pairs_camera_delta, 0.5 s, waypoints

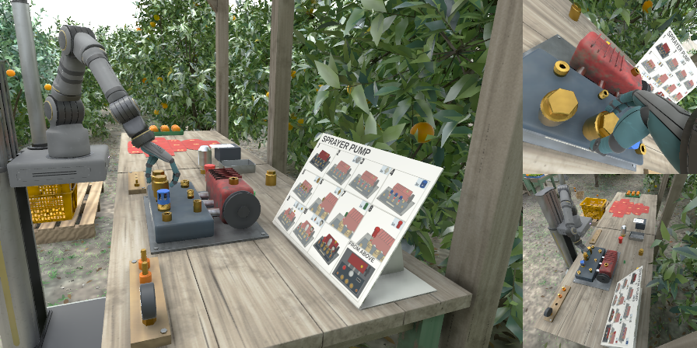R -290 20 995, -15 96 25, 99 14 7, 52, tips 13 7 105, 20 72 105, 6 72 105. Base. Camera 412, 3 -96 -27

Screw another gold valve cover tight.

rotation rx=+3.0 ry=-69.4 rz=-19.8 grip=-1 thumb thumb_x=+0 thumb_y=-1 thumb_z=+0 index index_x=+0 index_y=+0 index_z=+0 middle middle_x=+0 middle_y=+0 middle_z=+0 | base forward=+0 left=+0 turn_left=+0.0
